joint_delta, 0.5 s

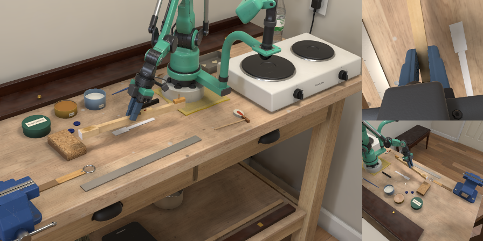R joints -31 10 136 -14 72 39, 300 134 91, 38 -4 -92, -10 -99 0, 11. Camera 1113 1311 992, -54 -64 -54, -78 62 4

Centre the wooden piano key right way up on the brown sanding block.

R630710390492512535489
